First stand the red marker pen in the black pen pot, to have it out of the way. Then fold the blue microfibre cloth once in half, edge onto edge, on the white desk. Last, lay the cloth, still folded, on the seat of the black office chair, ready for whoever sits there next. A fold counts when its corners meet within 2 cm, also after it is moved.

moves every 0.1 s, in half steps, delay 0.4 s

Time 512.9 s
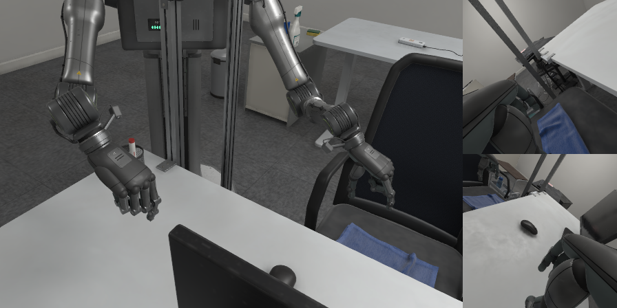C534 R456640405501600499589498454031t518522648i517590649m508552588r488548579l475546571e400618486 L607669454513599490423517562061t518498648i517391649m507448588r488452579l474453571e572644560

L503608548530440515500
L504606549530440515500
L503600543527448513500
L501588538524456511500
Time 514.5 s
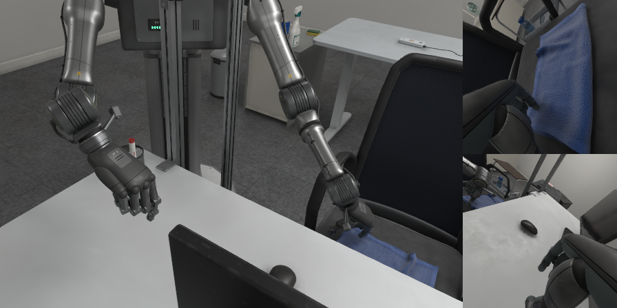C534 R456640405501600499589498454031t518522648i517590649m508552588r488548579l475546571e400618486 L607722473484595528401486492061t518498648i517390649m507448588r488452579l474453571e560630530

L491452508i501501500
L499418495499504497500
L505394484497510494500
L507372465491518488500
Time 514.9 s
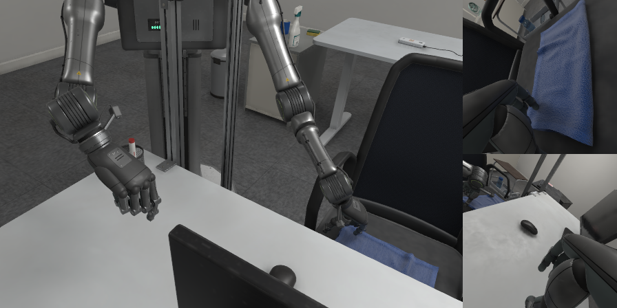C534 R456640405501600499589498454031t518522648i517590649m508552588r488548579l475546571e400618486 L603722475485595528401486492061t518498648i518390649m507448588r488452579l474453571e559637536

L507356451488526481500i499499500
L507346440484532479500
L508342435483534477500
L508346435483534477500
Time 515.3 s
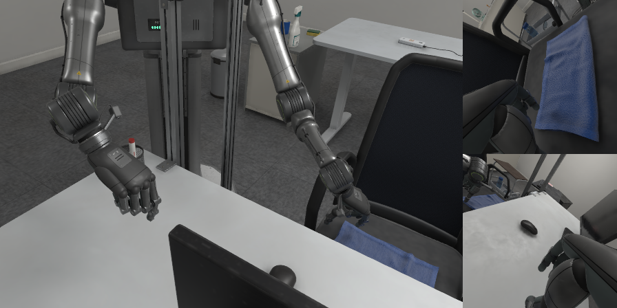C534 R456640405501600499589498454031t518522648i517590649m508552588r488548579l475546571e400618486 L603710474488595527401488496061t518498648i518391649m507448588r488452579l474453571e560640541

L507352437485532478500
L506374446486528480500
L504400456488522484500
L503436474493514489500
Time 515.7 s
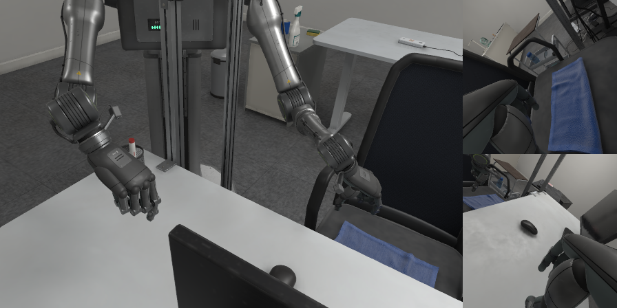C534 R456640405501600499589498454031t518522648i517590649m508552588r488548579l475546571e400618486 L605686464503598519401500513061t518498648i518390649m507448588r488452579l474453571e561641543

hold
hold
hold
hold
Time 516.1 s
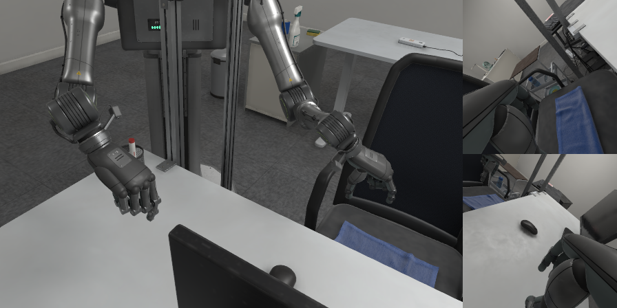C534 R456640405501600499589498454031t518522648i517590649m508552588r488548579l475546571e400618486 L606666455516598511405512528061t518498648i517390649m507448588r488452579l474453571e563638541

hold
hold
hold
hold
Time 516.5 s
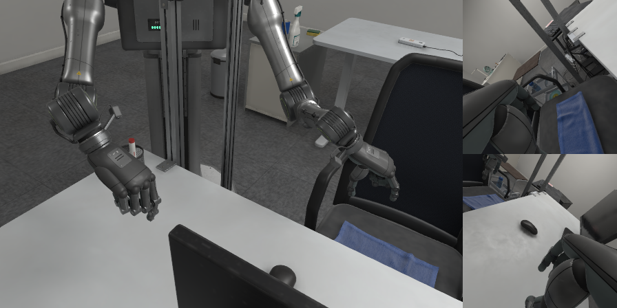C534 R456640405501600499589498454031t518522648i517590649m508552588r488548579l475546571e400618486 L607664454518598510405514529061t518498648i517390649m507448588r488452579l474453571e563638540

hold
hold
hold
hold
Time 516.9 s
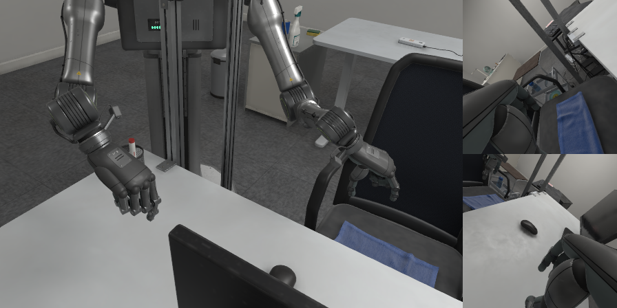C534 R456640405501600499589498454031t518522648i517590649m508552588r488548579l475546571e400618486 L607664454518598509406514529061t518498648i517390649m507448588r488452579l474453571e563638540

hold
hold
hold
hold
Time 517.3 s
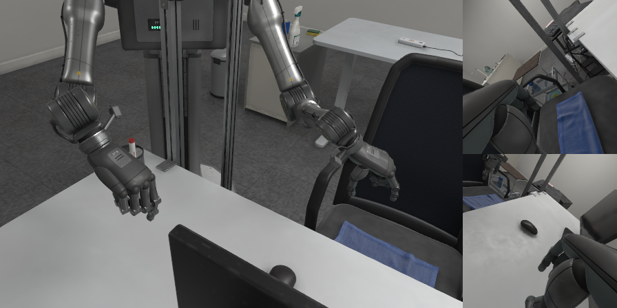C534 R456640405501600499589498454031t518522648i517590649m508552588r488548579l475546571e400618486 L607664454518598509406514529061t518498648i517390649m507448588r488452579l474453571e563638540

done
